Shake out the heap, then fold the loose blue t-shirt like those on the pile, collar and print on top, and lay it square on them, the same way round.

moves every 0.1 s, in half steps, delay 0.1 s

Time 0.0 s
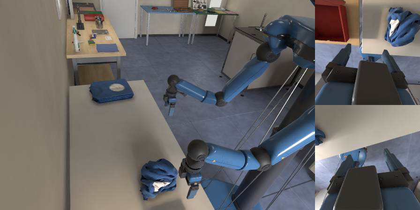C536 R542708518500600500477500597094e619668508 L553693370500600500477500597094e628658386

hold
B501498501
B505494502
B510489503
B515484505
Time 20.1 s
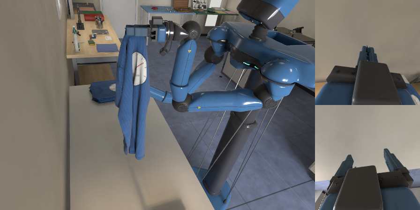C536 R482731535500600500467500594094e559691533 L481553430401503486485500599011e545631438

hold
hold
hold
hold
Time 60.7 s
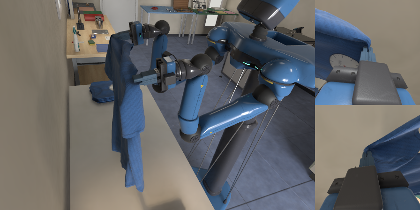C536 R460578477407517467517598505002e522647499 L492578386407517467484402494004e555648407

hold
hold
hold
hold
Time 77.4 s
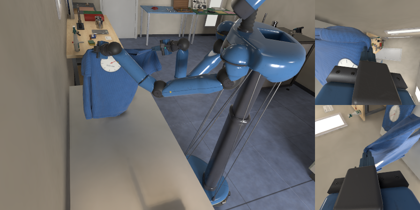C536 R507626571424540551527591468002e567679549 L418626540434538565501414551004e521647486

R523560445488492496500 L520562444494504496500
R521560446486492497500 L520562444494504496500
R520560444483492496500 L520562444492502497500
R520560444481490495500 L520564444492502497500
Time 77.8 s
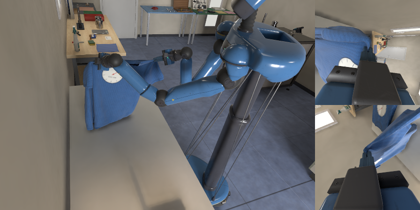C536 R512639559422547543531587461002e579686548 L423639528437543565499416555004e525657479

R521560446478488494500 L520564444494502496500
R523562445475486493500 L520562444494500496500
R522562443473484492500 L520562444494500496500
R520560444472484490500 L520564444494502496500
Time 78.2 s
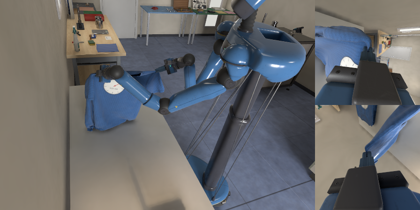C536 R516653547421556527538578450002e589692550 L427653516439548563497419558004e530665472

R520560444471484486500 L520562444494502496500
R522560443469484482500 L519562445494500496500
R520554449474486483500 L518556449494500496500
R517548456478488483500 L517550456494502496500
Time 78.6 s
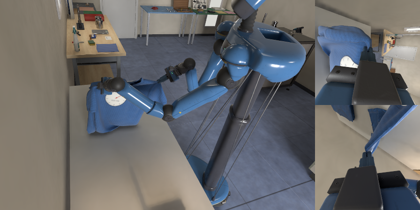C536 R520666535426567504552561440002e597695555 L431666504442552562495421562004e536672466

R515540463481488486500 L513540464
R513532469486490486500 L511534469495500498500
R510524477491492489500 L508526477494500496500
R507516484494494491500 L505518485494500496500
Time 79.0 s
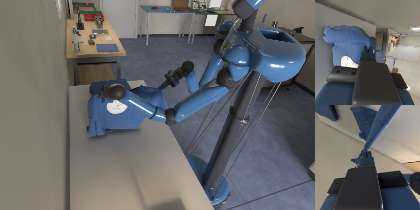C536 R523675527433574491562548438002e601696558 L434674496443556561494424564004e539676463

R504508494496496495500 L503510490
hold
R500498500499500498500
hold
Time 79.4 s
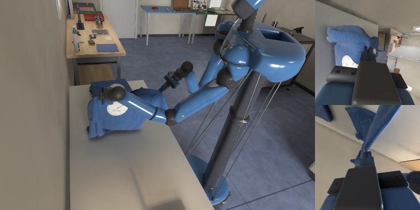C536 R524677526436575488564545438002e601697559 L434676495444558560492425566004e540676462

L500500500500500500500
hold
hold
hold
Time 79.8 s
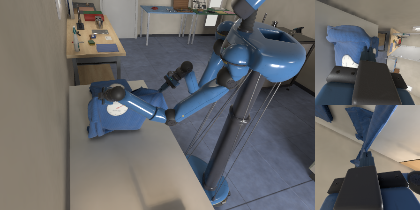C536 R523676526436576488564544438002e601696558 L434676495445558560492425566004e540676462

hold
hold
hold
hold
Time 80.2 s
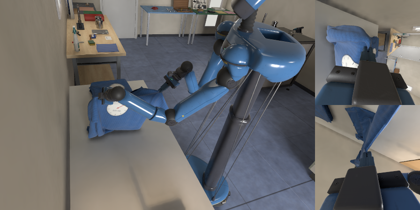C536 R523676526436576488564544438002e601696558 L435676495445558560492425566004e540676462

hold
hold
hold
hold
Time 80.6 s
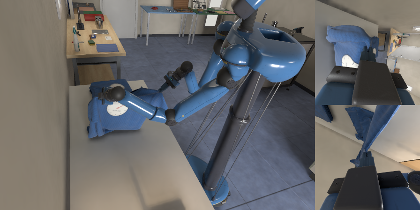C536 R523676526436576488564544438002e601696558 L434676495445558560492425566004e540676462

hold
hold
hold
hold
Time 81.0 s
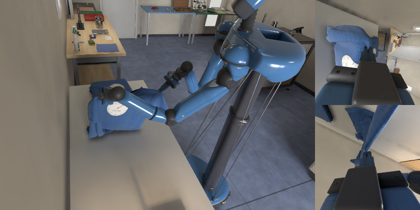C536 R523676526436576488564544438002e601696558 L435676495445558560492425566004e540676462

hold
hold
hold
hold
